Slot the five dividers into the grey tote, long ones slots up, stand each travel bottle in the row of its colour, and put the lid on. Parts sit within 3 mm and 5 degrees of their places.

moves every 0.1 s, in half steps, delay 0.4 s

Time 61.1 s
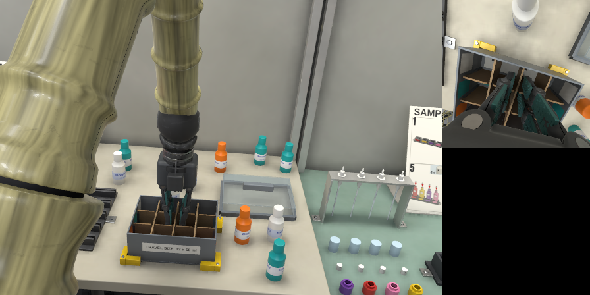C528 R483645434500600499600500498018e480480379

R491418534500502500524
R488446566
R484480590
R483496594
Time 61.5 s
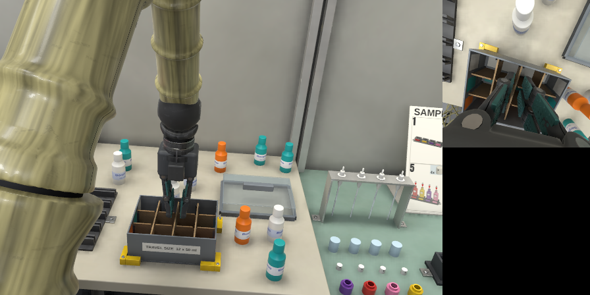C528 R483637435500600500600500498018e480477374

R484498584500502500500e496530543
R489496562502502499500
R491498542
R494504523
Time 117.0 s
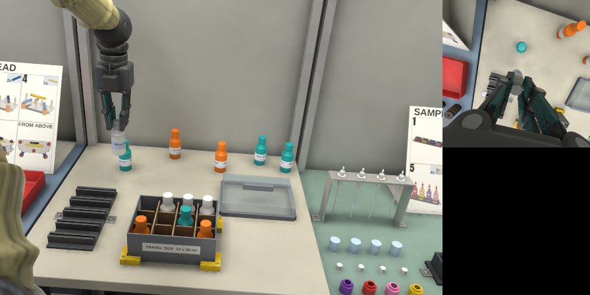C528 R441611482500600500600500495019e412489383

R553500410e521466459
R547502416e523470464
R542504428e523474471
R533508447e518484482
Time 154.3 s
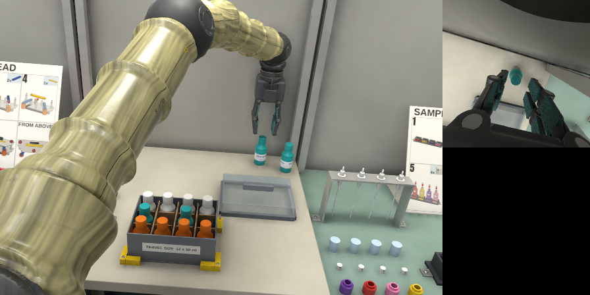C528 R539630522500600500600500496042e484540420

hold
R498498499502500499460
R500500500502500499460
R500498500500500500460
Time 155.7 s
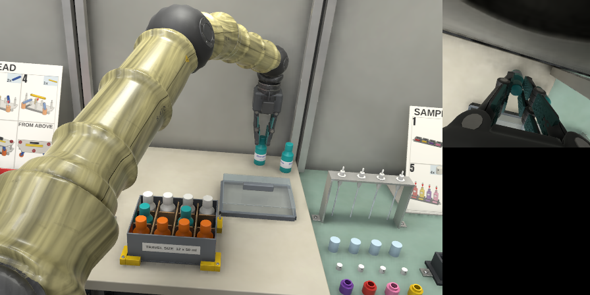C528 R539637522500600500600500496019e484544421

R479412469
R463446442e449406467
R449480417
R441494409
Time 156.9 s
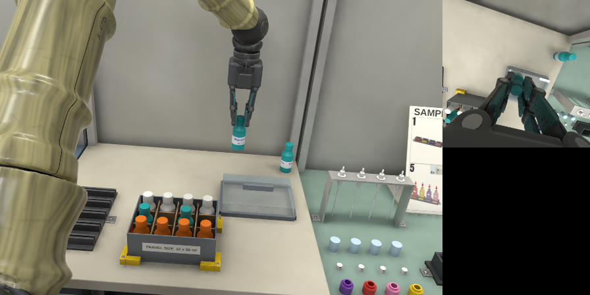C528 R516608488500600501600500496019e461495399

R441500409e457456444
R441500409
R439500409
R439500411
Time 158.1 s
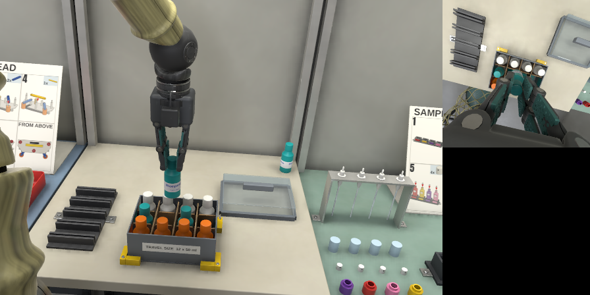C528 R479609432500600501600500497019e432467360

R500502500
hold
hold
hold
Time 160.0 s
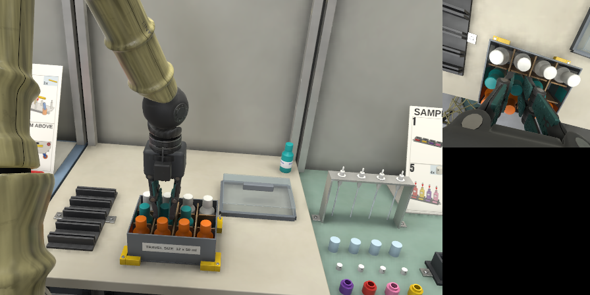C528 R477636428500600500600500498019e441475376

hold
hold
hold
hold
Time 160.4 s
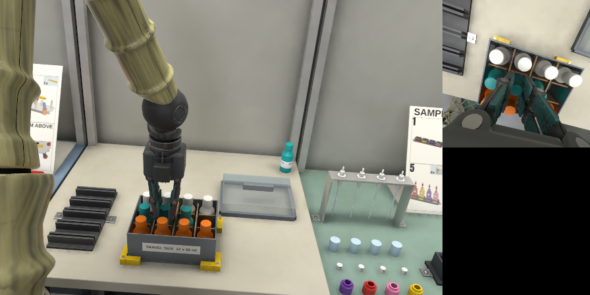C528 R477636428500600500600500498019e441475377

hold
hold
hold
hold
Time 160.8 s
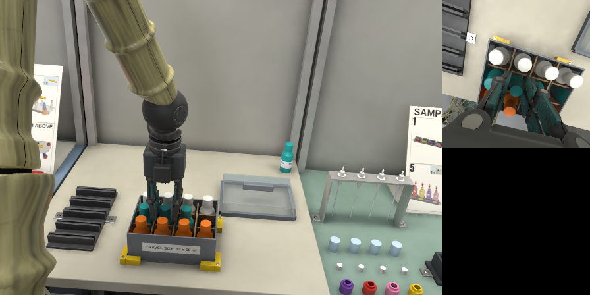C528 R477637428500600500600500498030e441476377

R500470500
R503442503
R521438521
R542450544500502500512
R562476565e522516527
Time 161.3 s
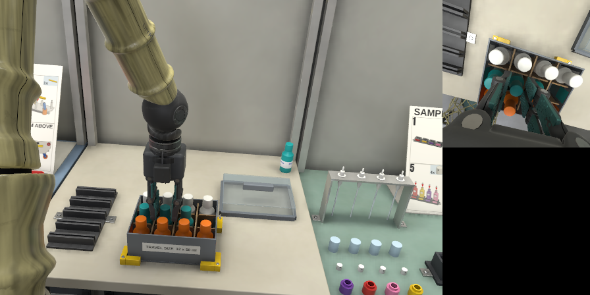C528 R477636428500600500600500498030e441476377

R573498575e535532548
R574504577e543536554
R571502575e545538554
R573502575e546540551
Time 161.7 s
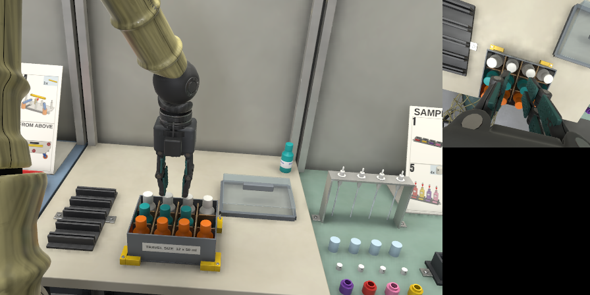C528 R483624435500600500600500497042e439472372

R574504577e547542549
R574504577e547544547
R571502575
R571502575
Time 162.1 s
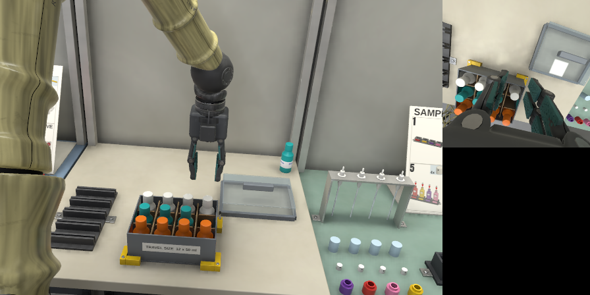C528 R500624452500600500600500497042e448480383

R572502577
R574502577
R573502575e548562543
R571502575502502499500
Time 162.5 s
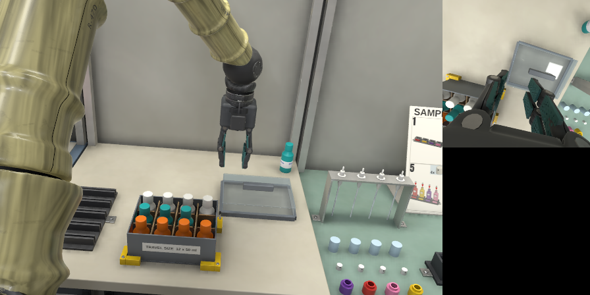C528 R514625467500600499600500497042e459490393

R570502578
R572504577
R571504575
R565502569
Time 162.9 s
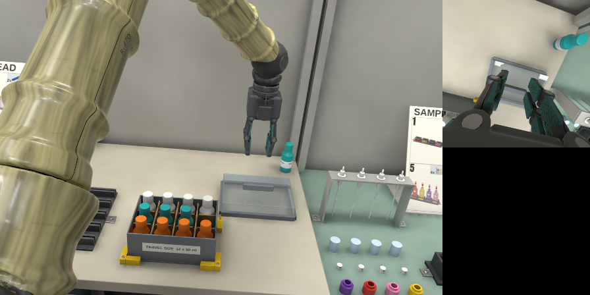C528 R533626486500600499600500497042e470502403

R555502561
R542500546
R530500531
R513504517
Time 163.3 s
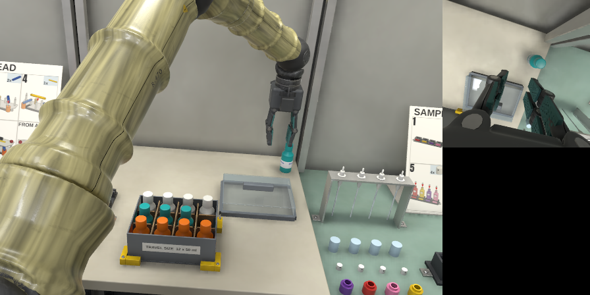C528 R549626503500600499600500496042e483520411

R501508504
R494504500
R493496498
hold
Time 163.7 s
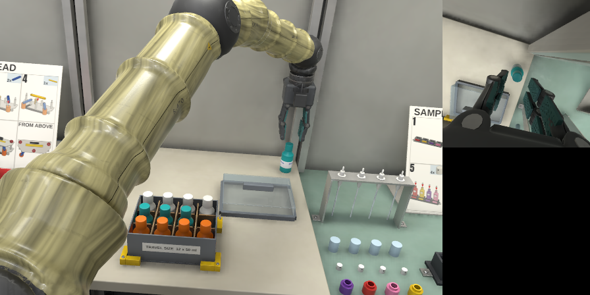C528 R558627512500600499600500496042e494535415

hold
hold
hold
hold
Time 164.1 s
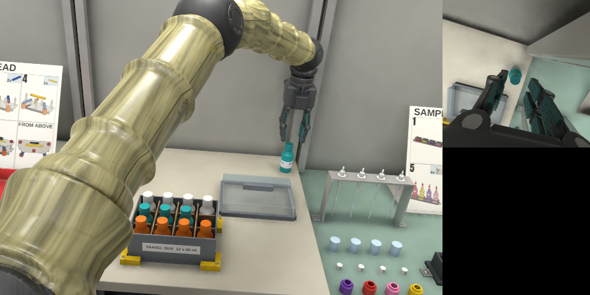C528 R559628513500600500600500496042e493535415

hold
hold
hold
hold
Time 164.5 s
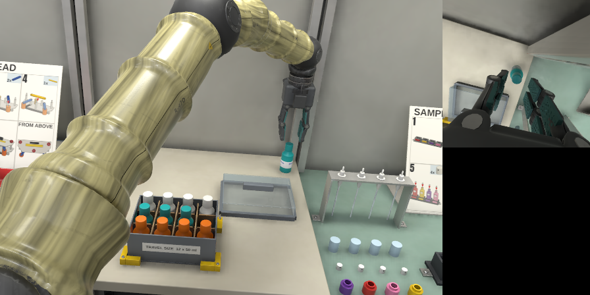C528 R558628513500600500600500496042e493535415

hold
hold
R496494499
hold
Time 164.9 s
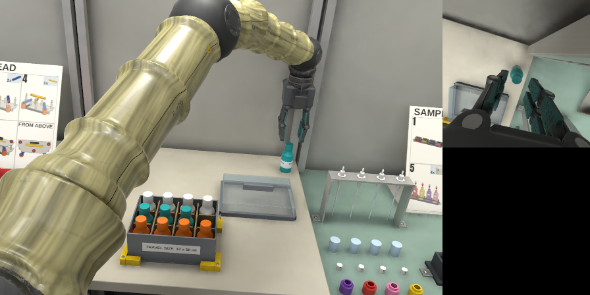C528 R558628513500600500600500496042e494537415

hold
hold
hold
R494522502
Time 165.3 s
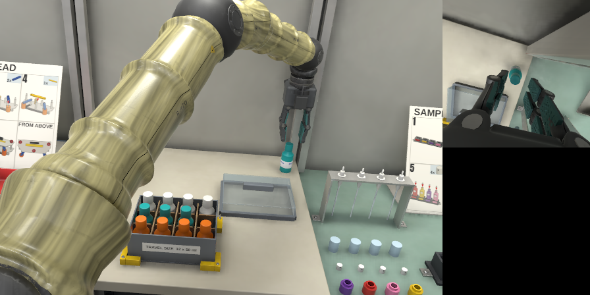C528 R559628513500600500600500496042e494536415

R493544506498500499500e500544515
R498546507e500542515
R503536503e502526508
R504518499
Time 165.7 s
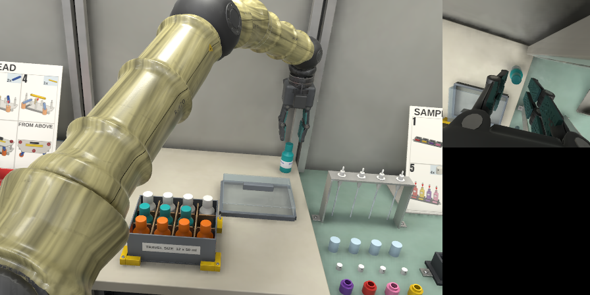C528 R558628513500600500600500496042e493536415

hold
R493492498502500499500
R493494496502500499460
R493494496500500500460
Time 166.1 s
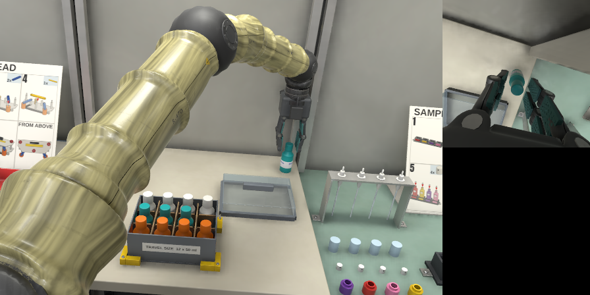C528 R557637514501600499600499496042e493543418

R495496497500500500460
R496498499500500500469
hold
hold
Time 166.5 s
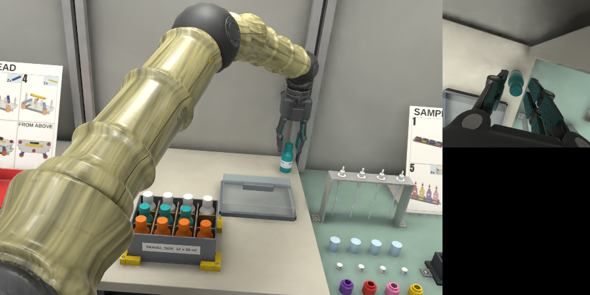C528 R558638514500600500600500496039e493541418

R501500498
hold
hold
hold
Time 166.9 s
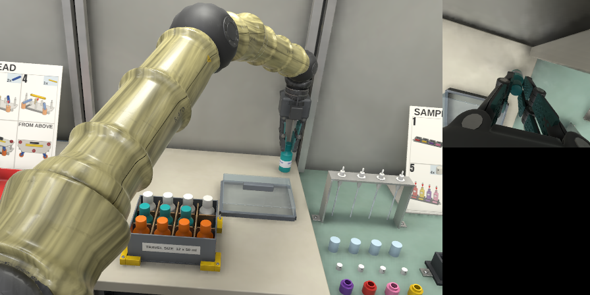C528 R557637514500600499600500496019e493542418

hold
R498468499
R498436499
R495406497
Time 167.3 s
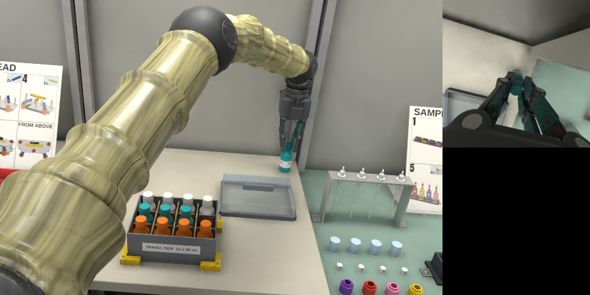C528 R557637514500600499600500496019e494543418

R491394492
R481396478
R470412461499500498500e470426475
R452444435e454414470
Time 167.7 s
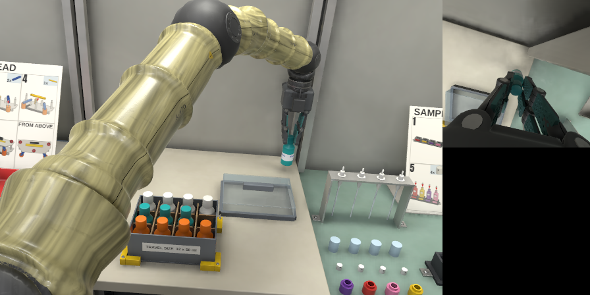C528 R558629514500600499600500496019e494539417

R436476414e448412463
R431492405e452422462
R432496407e460434462
R436502408e464442462
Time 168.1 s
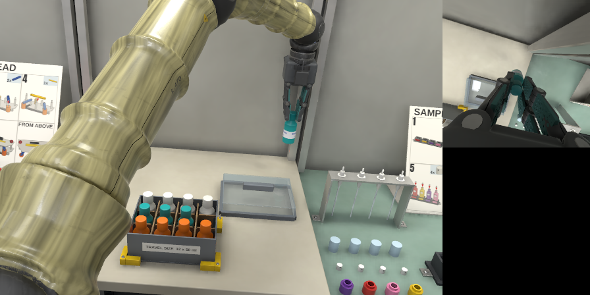C528 R555609509500600500600500496019e488522411

R443506410e466448462
R450510412e465448458
R452512414e462448455
R446506412499498502500e459448451
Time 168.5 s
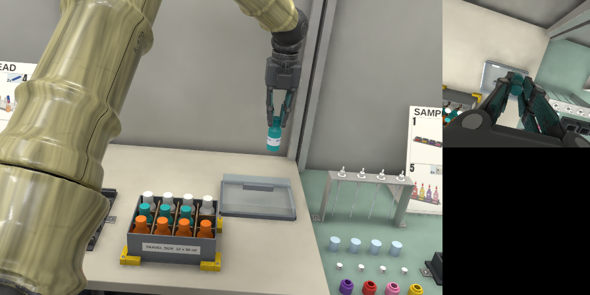C528 R539607488501600501600499496019e474500400

R434498409
R431496405
R434498407
R439502411
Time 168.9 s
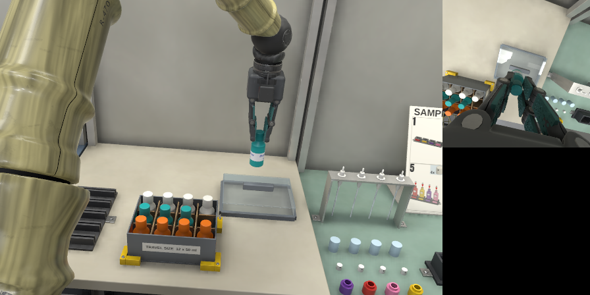C528 R527608469500600500600500496019e465487390

R444506412
R445502416e459470451
R447500426
R459508445
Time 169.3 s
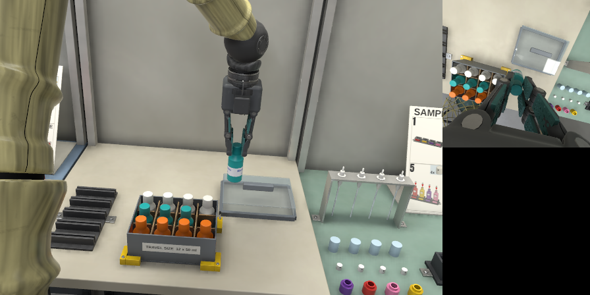C528 R513608448501600501600499497019e455475377

R475516463
R489518482
R496514495
R498506501498500501500
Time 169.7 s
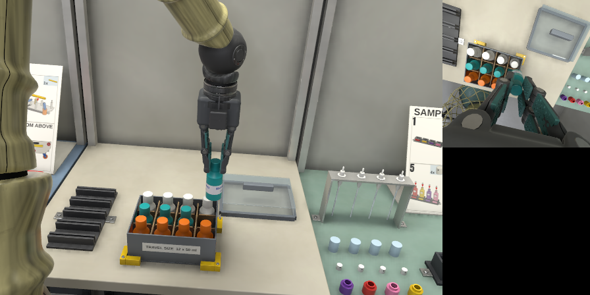C528 R501608431501600501600499497019e446467365

hold
R500500500
hold
hold
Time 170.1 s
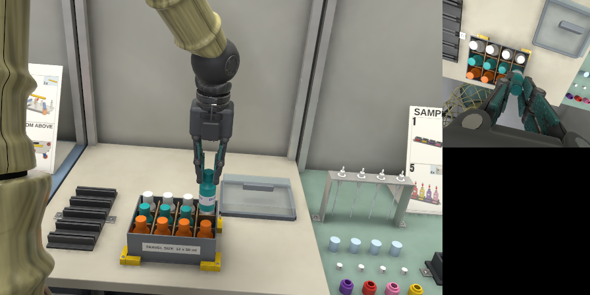C528 R499612428500600500600500497019e446467363

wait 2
R501522498
R502548499
R502568501502500501500
R501574502
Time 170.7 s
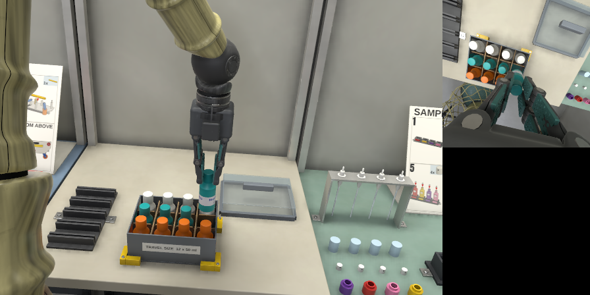C528 R499612428500600499600500497019e446467364

R499568498e529530544
R499558496e522528540
R498544499e520520527
R499528498e516514518
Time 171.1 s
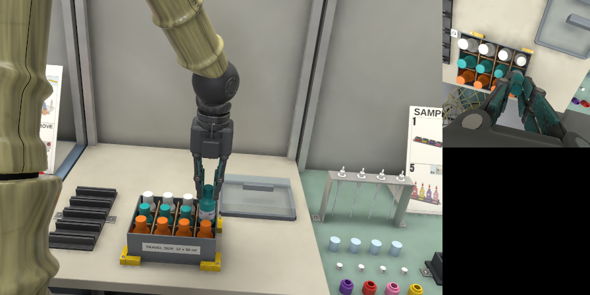C528 R500624428499600500600501497019e451470369

R499512498500500500500e509506508
Re502502501
hold
hold
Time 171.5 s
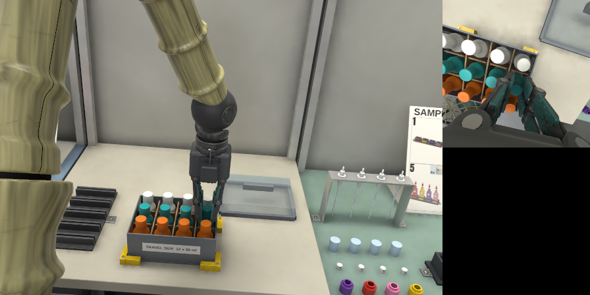C528 R500636428499600500600501497019e457476378

R500502500500500500511
hold
hold
hold
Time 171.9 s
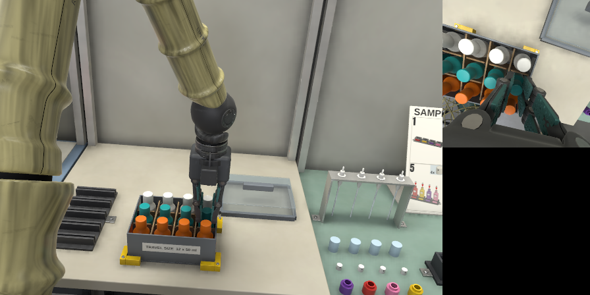C528 R500636428500600500600500497019e457476379

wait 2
R498470499
R501442502500502500500
R507436510500512500500
R516450520500524500514
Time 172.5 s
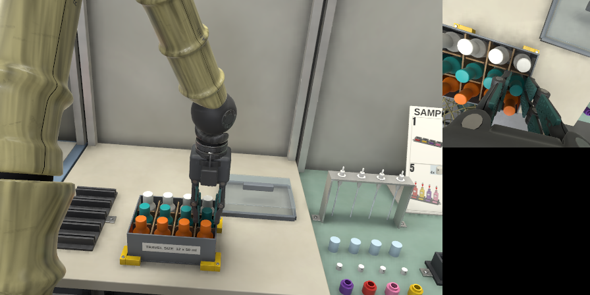C528 R500637428500600500600500497031e458477379

R524476533500532500500
R527496536498536501500
R527502536500536500500
R527502536500536500500
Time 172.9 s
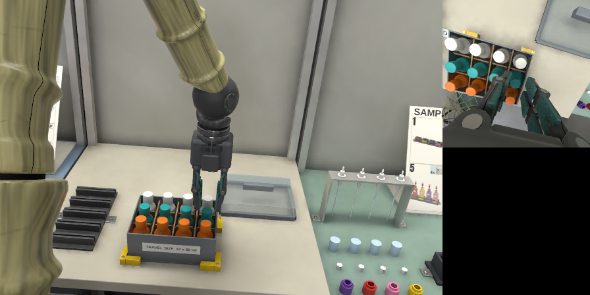C528 R500627428500600500600500493031e453473374

R526502534500538500500
R526502534501538498500e479532537
R526502534502536499500e481534537
R527500536500536500500e487534535
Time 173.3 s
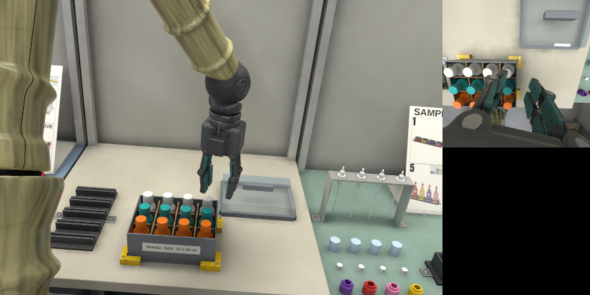C528 R506624436499600500595500467045e449477379

R526502534500536500500
R526502534502536499500
R526502534502538499500
R524502535500538500500
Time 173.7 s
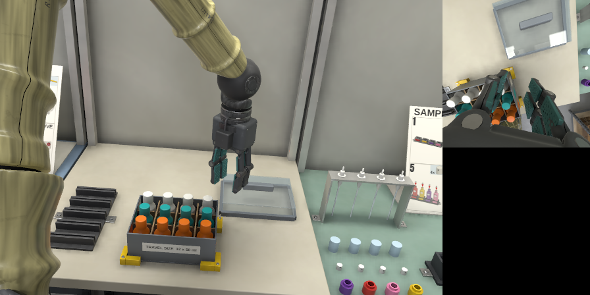C528 R512625444500600500581500442045e445484387

R526502534500536500500
R527502536499536498500
R526502534501536498500e492540531
R526502534502536499500e496540530
